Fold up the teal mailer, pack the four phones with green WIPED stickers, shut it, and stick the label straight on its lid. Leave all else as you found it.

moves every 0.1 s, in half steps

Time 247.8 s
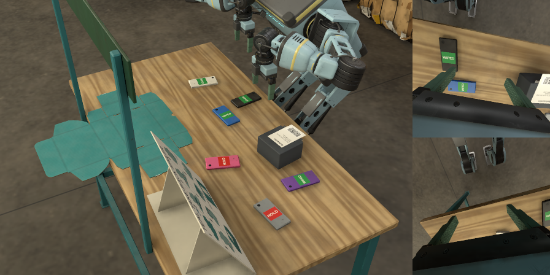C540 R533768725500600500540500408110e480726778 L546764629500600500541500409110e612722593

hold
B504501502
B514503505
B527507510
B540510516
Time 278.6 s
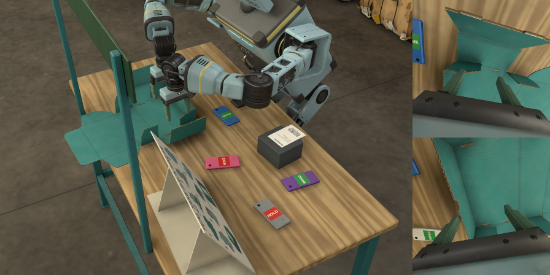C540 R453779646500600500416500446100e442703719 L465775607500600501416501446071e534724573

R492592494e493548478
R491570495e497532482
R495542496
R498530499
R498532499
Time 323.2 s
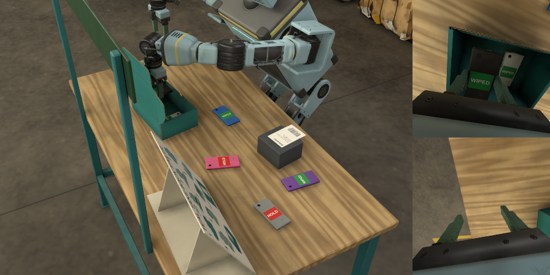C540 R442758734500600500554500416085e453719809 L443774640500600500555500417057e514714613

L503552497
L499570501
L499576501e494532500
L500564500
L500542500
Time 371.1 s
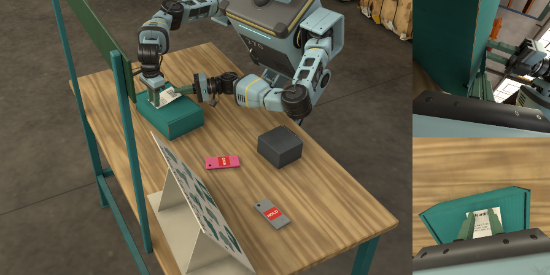C540 R442775627500600500441500581030e457719702 L461771639401513493488401491000e572751593

R500510500
hold
hold
L500500500500500500513
hold
hold
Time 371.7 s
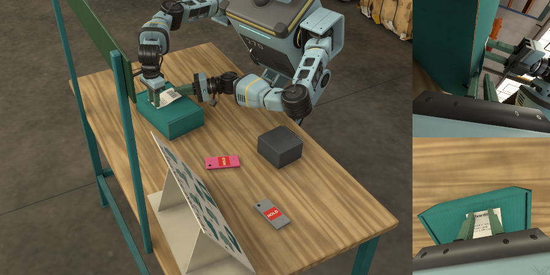C540 R442776627500600500441500581030e457719702 L461771639401513493488401491013e572751593

hold
hold
hold
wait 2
L499502498
hold
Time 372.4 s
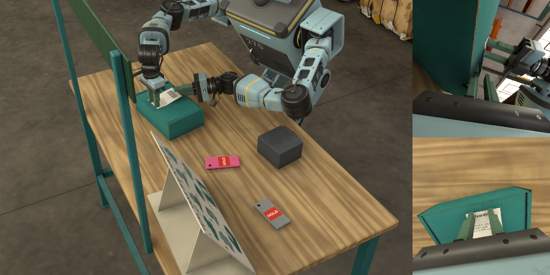C540 R442776627500600500441500581030e457719702 L461771639401513493488401491013e572751593

hold
hold
L512498499
L526496500502500499500
L540492502504500495500
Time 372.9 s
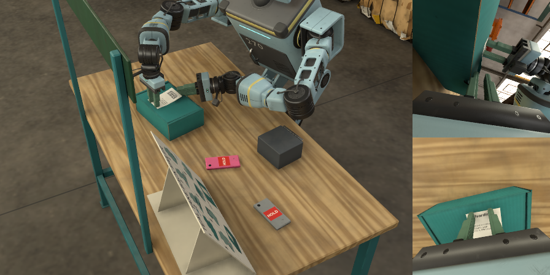C540 R442776627500600500441500581030e457719702 L465770640401514493487401490013e574751592

L545488503509500488500
L544486504517500476500
L537488509526502465494e513424485
L519510528531506461500
L500538543532508463495
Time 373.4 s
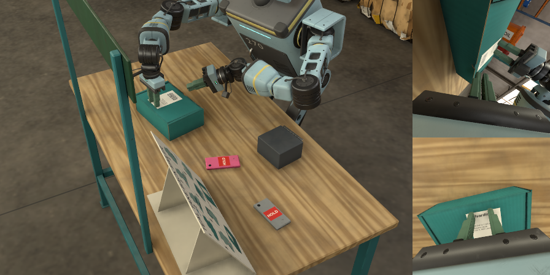C540 R442776627500600500441500581030e457719702 L473770644408540502462412471000e578738589

L490560543528508468500
L487564533522506476500
L485544509510504487500
R502508503 L481518492
R519508515 L487504490
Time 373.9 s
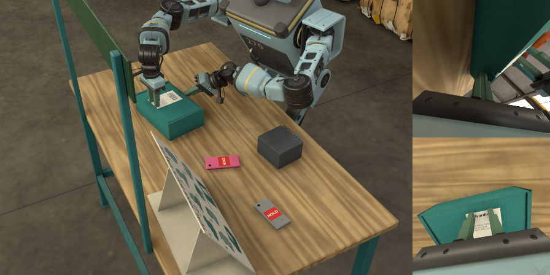C540 R442776627499600499441500581030e457719703 L469781648415552511448423462000e572739591

R538510529 L495500496
R548510536
R551510536
R551512536
R549512538
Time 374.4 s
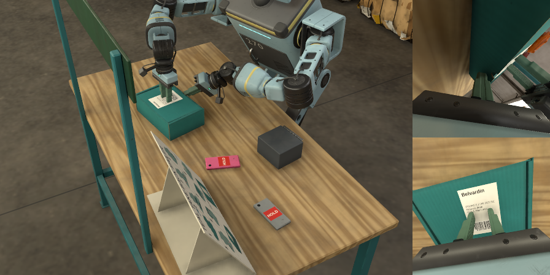C540 R454776636499600499441500581030e450715712 L469781648415552511448423462000e571738591

R549512538
R547512534
R531512524
hold
hold
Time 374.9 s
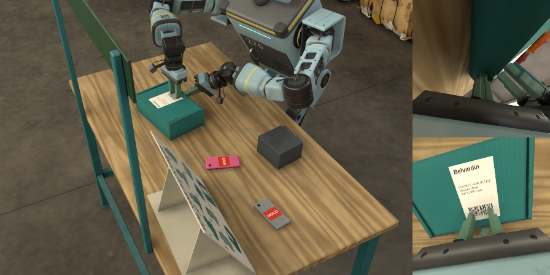C540 R461776641499600499441500581030e447713717 L469781648415552511448423462000e572738591

hold
R499470511503500498506 L530486487509500488512e526462488
R491432527503500498513 L562472472516500478524e556430477
R476426554e483458556 L573462461517500476500e572414479
R466452580500500500505 L570462453516500475516e576414484
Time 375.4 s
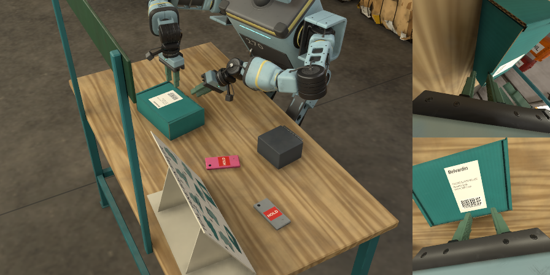C540 R458765650500600500441500580048e445708723 L481775642423562516439435455031e581727588

R456470590 L562462449516500475500
R456478590502500499506 L559462449519500475511e576442497
R459478590 L559460446519500475500e574466498
R457476594502500499506 L561458445516500475512
R456476597 L562456447516500475500
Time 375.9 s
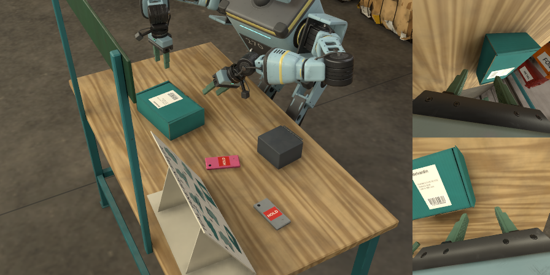C540 R446758675500600500441500580060e438706749 L498764627438574527427458446059e601714586

R458480593 L559460452517502477500
R473486559 L540474467513502485500
L516490488
hold
hold
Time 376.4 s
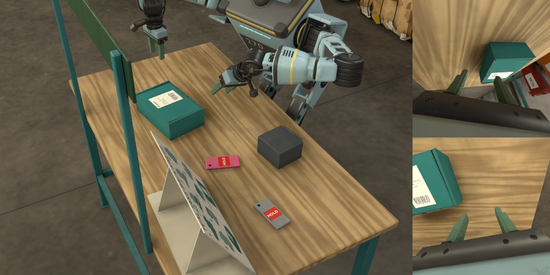C540 R442756685500600500441500580060e437707762 L504759622445577533423469444059e609715586

hold
hold
R498500501 L501500502
hold
hold
hold
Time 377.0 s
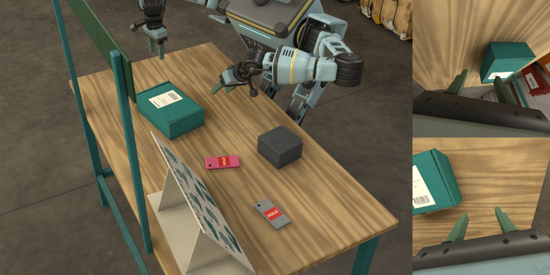C540 R442756685500600500441500580060e437707762 L504759622445577533423469444059e609715586

hold
hold
hold
hold
hold
